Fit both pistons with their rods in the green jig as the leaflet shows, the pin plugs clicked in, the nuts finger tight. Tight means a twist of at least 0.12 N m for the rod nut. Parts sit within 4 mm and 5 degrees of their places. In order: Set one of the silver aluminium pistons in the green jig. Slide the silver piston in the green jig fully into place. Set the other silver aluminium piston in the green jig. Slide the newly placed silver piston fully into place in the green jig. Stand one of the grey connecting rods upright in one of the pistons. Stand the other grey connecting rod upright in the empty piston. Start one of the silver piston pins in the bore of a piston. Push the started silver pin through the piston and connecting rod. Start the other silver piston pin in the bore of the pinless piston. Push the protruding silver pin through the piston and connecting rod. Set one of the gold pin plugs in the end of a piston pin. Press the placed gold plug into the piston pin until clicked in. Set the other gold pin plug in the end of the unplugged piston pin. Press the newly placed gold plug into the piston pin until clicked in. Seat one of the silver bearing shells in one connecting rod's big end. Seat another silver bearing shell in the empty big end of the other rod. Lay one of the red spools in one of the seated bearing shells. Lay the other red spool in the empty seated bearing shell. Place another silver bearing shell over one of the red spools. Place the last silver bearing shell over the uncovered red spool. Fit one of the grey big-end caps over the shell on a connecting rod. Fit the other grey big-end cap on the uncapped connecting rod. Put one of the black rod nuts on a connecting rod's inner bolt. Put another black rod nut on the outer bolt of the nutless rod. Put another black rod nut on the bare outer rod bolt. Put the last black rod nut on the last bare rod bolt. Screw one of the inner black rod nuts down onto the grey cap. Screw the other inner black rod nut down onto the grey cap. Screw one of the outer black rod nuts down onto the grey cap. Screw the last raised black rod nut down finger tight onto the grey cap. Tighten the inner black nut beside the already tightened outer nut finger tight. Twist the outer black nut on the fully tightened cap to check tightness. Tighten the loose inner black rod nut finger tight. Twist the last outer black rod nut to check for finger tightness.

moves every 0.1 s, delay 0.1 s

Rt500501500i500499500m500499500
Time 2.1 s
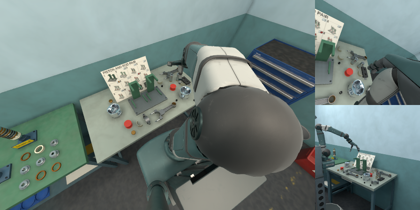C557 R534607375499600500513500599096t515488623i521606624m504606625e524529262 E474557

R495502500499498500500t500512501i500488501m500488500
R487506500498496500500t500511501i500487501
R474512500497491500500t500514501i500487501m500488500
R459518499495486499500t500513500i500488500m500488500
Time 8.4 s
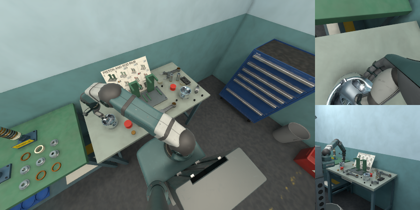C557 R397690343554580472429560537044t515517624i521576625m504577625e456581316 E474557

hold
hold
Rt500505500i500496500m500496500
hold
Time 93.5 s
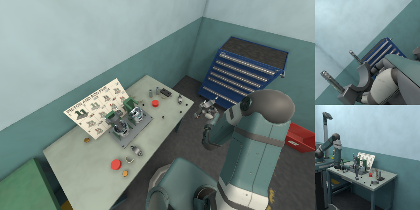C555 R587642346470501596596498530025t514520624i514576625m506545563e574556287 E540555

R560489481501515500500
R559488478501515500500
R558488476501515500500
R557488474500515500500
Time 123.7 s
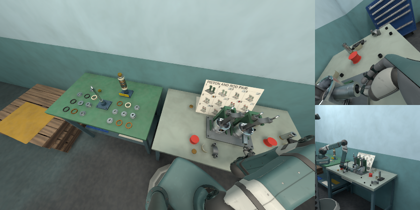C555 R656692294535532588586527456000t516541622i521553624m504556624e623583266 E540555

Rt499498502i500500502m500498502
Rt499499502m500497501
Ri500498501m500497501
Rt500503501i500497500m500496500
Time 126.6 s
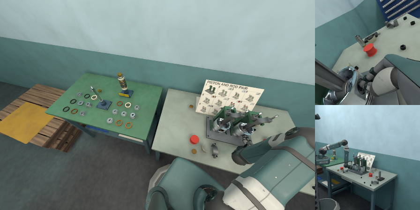C555 R662692311527532591589527464000t511547622i520547624m504551626e619582272 E540555

R513495471482498489500t503501499i503499500m499498499
R529492482471492483500t502496500i504502501m500499500
R544490497462486480500
R552490510458482478500
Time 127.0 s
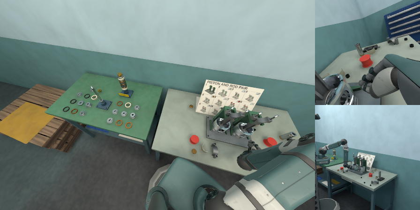C555 R669690303528552581594500467000t512545622i523549625m503551626e621579266 E540555

R554490516457479478500
R553490519457478478500
R553490520457477478500
R553491521457477479500t500501501i499499500
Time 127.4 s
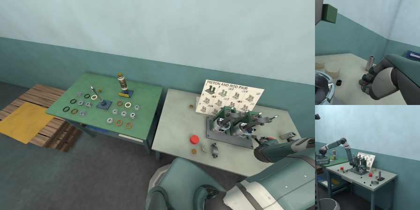C555 R694687309532585542590459514000t513543622i524550626m503551626e620575263 E540555

R552493521458477479500t500501500
R547494519462478481500m500499499
R539496516468481483500
R529496513477486487500
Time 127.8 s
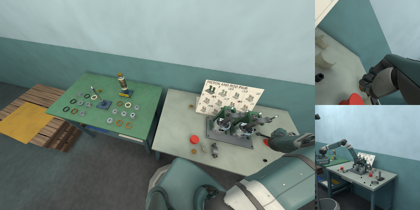C555 R714685316548587506567459562000t513544622i523550626m503551626e623582265 E540555

R519498509484490491500t500501500
R509499504
Ri499498499
R500500500500500500500
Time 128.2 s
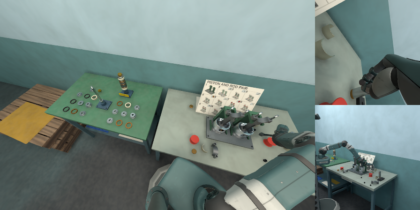C555 R719684317555584498558463573000t513544622i522550625m503551626e624585266 E540555

Rt500501500m501499499
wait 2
B500500495
B500500487
B500500476
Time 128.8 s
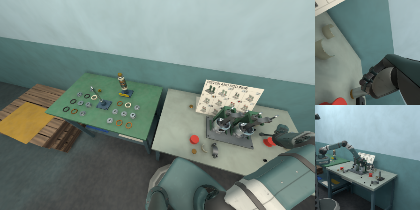C555 R720684317555584498558464573000t513544622i522550625m504551626e624585265 E540555

R501500499 B500500466
B500500456
R500500499 B500500448
B500500440
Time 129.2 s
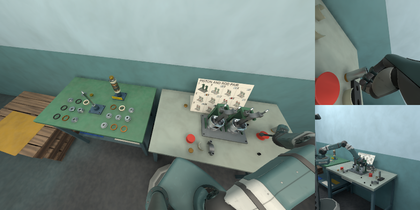C555 R720684317555584498558464573000t513544622i522550625m504551626e625585264 E540555

R500500499 B500500434
B500500427
B500500422
R501500500 B500500418
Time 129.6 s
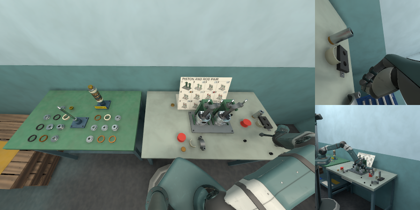C555 R720684317555584498558464573000t513544622i522550625m504551626e625585263 E540555

B500500415
R500500499 B500500414
B500500413
B500500414
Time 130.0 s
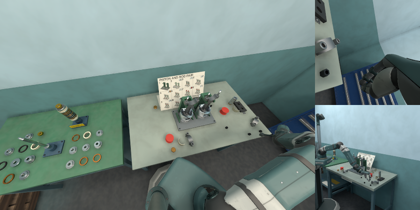C555 R720684317555584498558464573000t513544622i522550625m504551626e625585263 E540555

B500500416
B500500420
B500500424
B500500430
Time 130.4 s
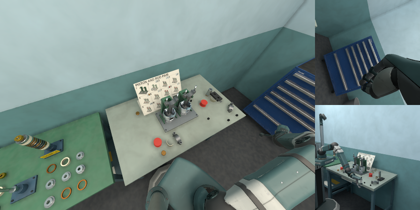C555 R720684317555584498558464573000t513544622i522550625m504551626e625585264 E540555

R500500500 B500500436
B500500443
R500500500 B500500451
Ri500499500 B500500460
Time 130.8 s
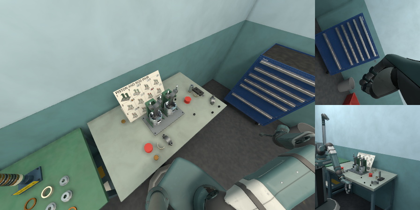C555 R720684317555584498558464573000t513544622i522550625m504551626e624585265 E540555

R499499501 B500500470
B500500480
Ri500498499 B500500490
R500500501 B505500497
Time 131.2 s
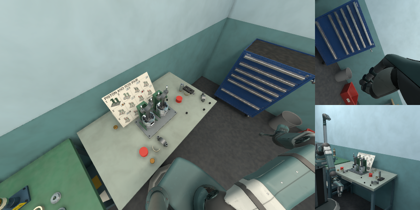C555 R719684317555584499558463573000t513544622i523551626m504551626e624585266 E540555

B516500501
B525500501
B524500501
B513500501
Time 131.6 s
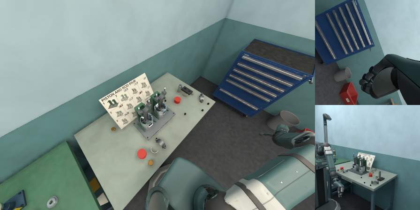C555 R719684318555584499558464573000t513544622i523550625m504551626e624585266 E540555

B503500506
Ri499498500 B499500514
R499500500 B499500525
R500502502 B500500535
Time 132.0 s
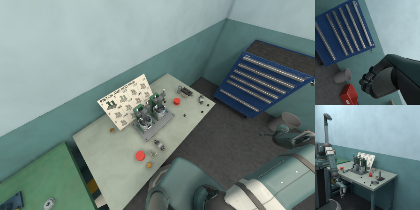C555 R720684318555584499558463573000t513544622i523551626m504551626e623585267 E540555

R499500501 B500500544
B500500553
B500500561
R500500501 B500500568
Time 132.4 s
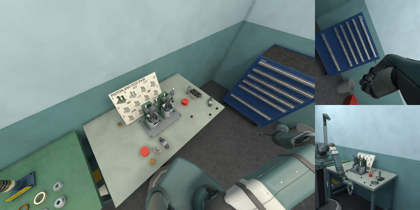C555 R719684318555584499558463573000t513544622i522551626m504551626e622585268 E540555

B500500573
R499500501 B500500578
B500500581
B500500584
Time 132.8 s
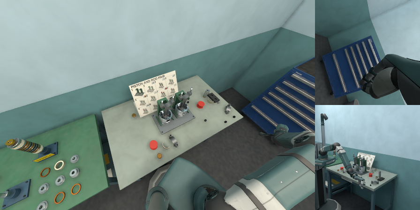C555 R719684318555584499558463573000t513544622i522551626m504551626e622585269 E540555

R500500500500500499500 B500500586
B500500587
B500500586
B500500583
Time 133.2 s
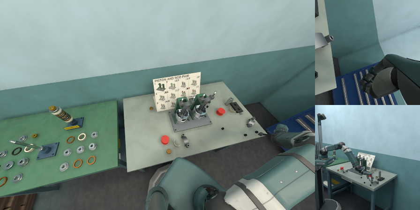C555 R719684318555583499557463573000t513544622i522551626m504551626e622585269 E540555

B500500579
B500500575
Ri499497499 B500500569
B500500563
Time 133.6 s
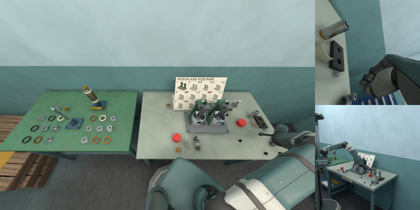C555 R719684318555583499557463573000t513544622i522550626m504551626e622585268 E540555

R500500499 B500500555
Ri500498499 B500500547
B500500538
R500500500 B500500528
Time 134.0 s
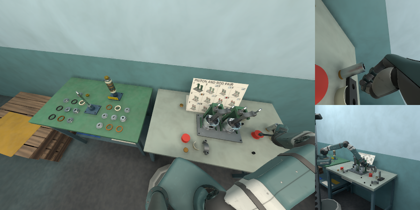C555 R719684318555583499557463573000t513544622i522550626m504551626e623585267 E540555

B500500518
R501500499 B500500508
hold
hold
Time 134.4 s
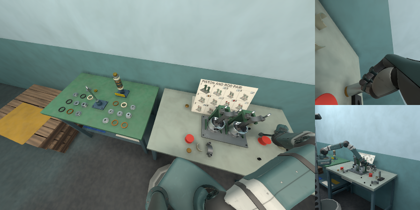C555 R719684318555583499558463573000t513544622i522550625m504551626e624585266 E540555

hold
R505498501496498498500t500499500i499500500m500501500
R512496502490495495500t499488502i501510502m500511501
R522493504482490491500t499475502i501523502m499522502
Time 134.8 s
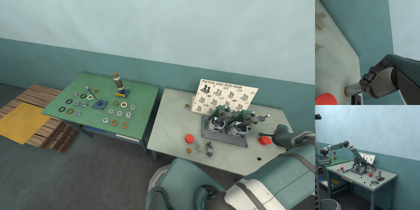C555 R721684318557582497555465575000t513543622i522551626m504552626e624586266 E540555

R528493506476487487500t500472501i500527500m500523500
R533496506473485486500t501480500m500517499
R533500504474486486500t502490499m501509498
R526503502479489489500i499504499
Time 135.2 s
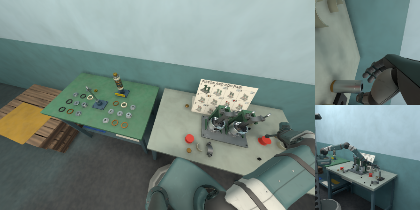C555 R733681319572568483535485592046t513516624i522577626m504576626e626595267 E540555

R517503502486492492500t501499500
R508502502493496496500m500501500
R503501501t501500501
hold
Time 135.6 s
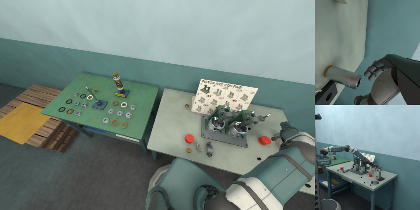C555 R740682320579557479525500597051t514514624i522580625m504579625e628601267 E540555

R500499500500500500500
hold
R500501500
R499508500
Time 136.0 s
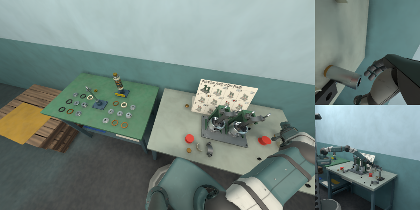C555 R740682320579557479525500597051t515514625i522580625m504579625e628602267 E540555

R499515500
R498523501
R498527501
R499525501
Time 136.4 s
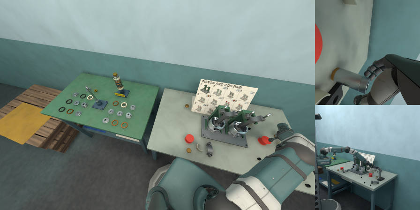C555 R739689320579557480525499597051t515514625i522580625m504579625e628606268 E540555

R500519500
R500511500
Ri500499500
hold
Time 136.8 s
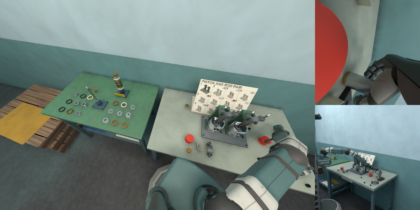C555 R739696320579557480525499597051t515514625i522580625m504579625e628613268 E540555

Rt501505500i500495500m500495500
Ri500495500
Rt500505500i500495500m500495500
Rt500505500i500495500m500495500
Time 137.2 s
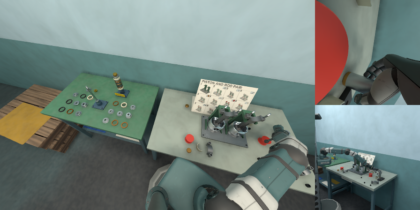C555 R739696320579557480525499597042t515518625i521575626m504575625e628613268 E540555

Rt500504500i500495500m500495500
Rt500504500i500495500m500495500
Rt500505500i500495500m500495500
Rt500505500i500499500m500495500
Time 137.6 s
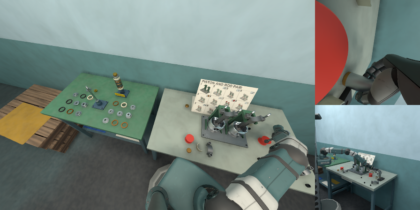C555 R739696320579557480525499597032t515522625i522570626m504569625e628613268 E540555

Rt500501500i500498500m500499500
Rt501509498i499493498m500498499
Rt501518495i499487497m500495498
Rt502525492i499483495m500493497
Rm500493497
Rt502524493i499483495m500492497
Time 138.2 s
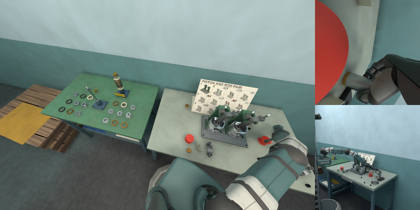C555 R739696320579557480525499597028t515525624i521569625m504568625e628613268 E540555

hold
hold
R499491500
R498481500
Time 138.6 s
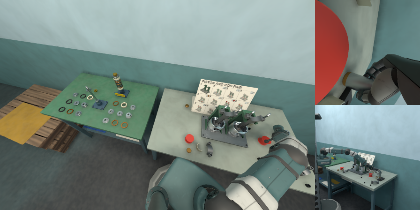C555 R739695320579558479525500597028t515525624i521569625m504567625e628612268 E540555

R493467499503502502500
R483460497507504505500
R467461493512508510500
R453470489517511515500
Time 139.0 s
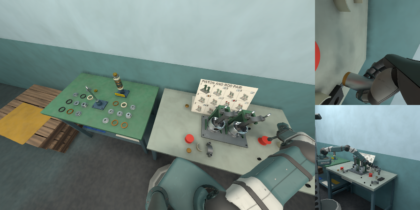C555 R732682319574565481531493595028t516525624i521569625m504567625e625593267 E540555

R445476487520514518500
R443479487521516520500
R443481486521517520500
R443482486521518520500
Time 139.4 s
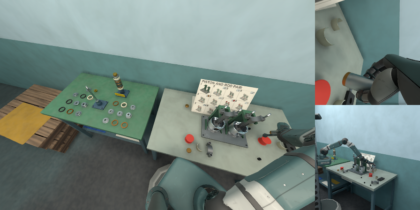C555 R709675314551585490553478582028t516525624i521569625m504567625e617570264 E540555

R442483486521518520500
R442483486520519520500
R442486487520519520500
R442489487520520521500t500524493m501493498
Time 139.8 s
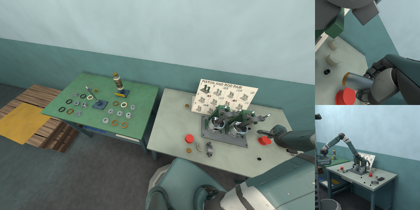C555 R684669310526596507578475558028t515525624i521569625m503567625e606554259 E540555

R441493488519521521500
R440496489519522522500
R439502491518522522500
R439507493518522523500
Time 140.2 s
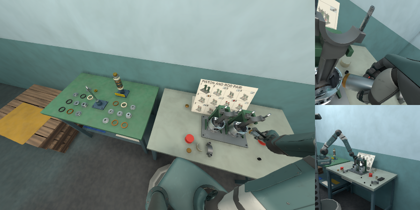C555 R659668306502596529596489527028t513525624i521568625m504567625e595545256 E540555

R440512494516523523500
R440516496515523523500t505524493
R441519497514522523500
R441523499512521522500
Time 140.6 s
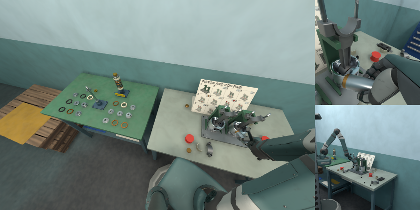C555 R635674305486585551598518496028t513525624i521568625m504567625e590543257 E540555

R443526501510520521500
R448529503508518520500
R458528508505514517500
R471525513503509512500
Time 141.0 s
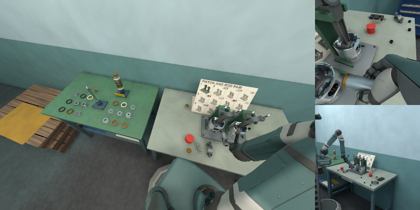C555 R614685306479573565586545476028t513525624i521568625m504567625e590548268 E540555

R486518517502503506500
R497512516
R501505511
hold
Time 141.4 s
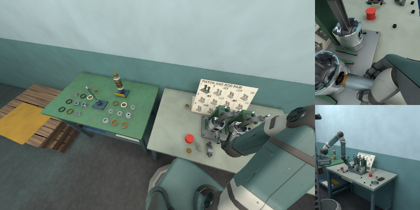C555 R611691312477571567583550475028t513525624i521568625m504567625e591554274 E540555

R500499500500500500500
hold
R500499500
R499500503503502500500t505524493i500483495
R499501506505505500500
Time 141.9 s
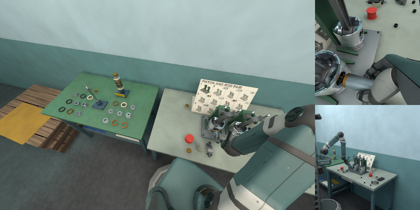C555 R611691313478570568582551475028t513525624i521568625m504567625e591554275 E540555

R500501508506505501500
R501500510504503501500
R502500510
R503499511501501501500
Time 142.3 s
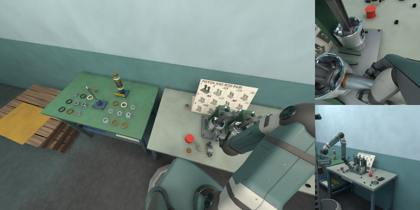C555 R611692317480566573581553474028t514525624i522568625m504567625e592556278 E540555

R503499510
R503499510
R504499512501500500500t507524493
R504499514
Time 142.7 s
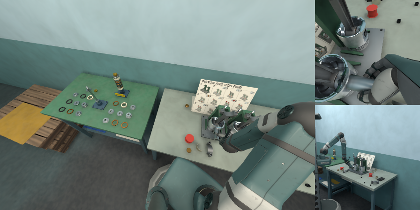C555 R613692321480565574580554474028t513525624i521568625m504567625e591557279 E540555

R502500508
hold
R500499499500500500500
hold
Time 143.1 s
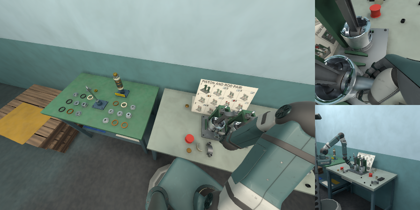C555 R613692323480565574580555474028t515525624i522568625m504566625e591557279 E540555

R501500499t504518495i499487497m500495498
Rt501506499i500496499m500498499
Rt500499500i500501500m500501500
Rt500497500i500503500m500503500
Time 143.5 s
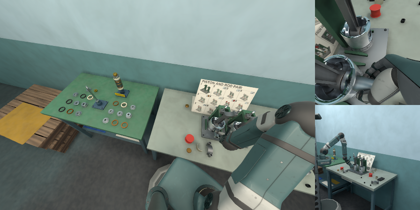C555 R613692323480565574580554474030t514524625i522569626m504567625e591557279 E540555

Rt501495500i500505500m500505500
Rt501494500i500507500m500508500
R499500500t501496500i500504500
Rm500503500
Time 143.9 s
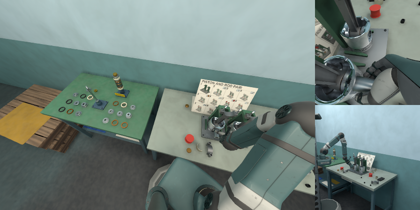C555 R613692323480565574580554474043t515518625i522576626m504575625e591557279 E540555

hold
hold
R498500493
R496500485500501500500
R493500475500503500500
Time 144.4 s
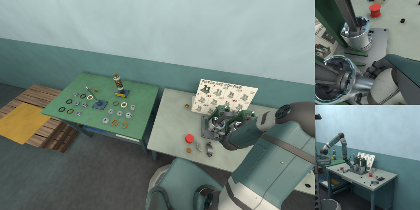C555 R612692321480565573580554474043t515518624i522576626m504576625e591557278 E540555

R491500469500504500500t500507500i500493500m500494500
R492500472503504499500t500513500i500487500m500488500
R494501479506504496500t500513500i500487500m500488500
R496502488510504495500i499501499m500487500
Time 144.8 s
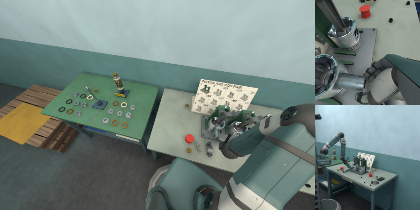C555 R609692310485563576579554471029t515525625i522569626m504568626e594558278 E540555

R498502495508503496500t501504498i499495498m500499499
Rt500507498i499492498m500498499
Rt500503500i500495500m500496500
Rt499500501i500498501m500496500
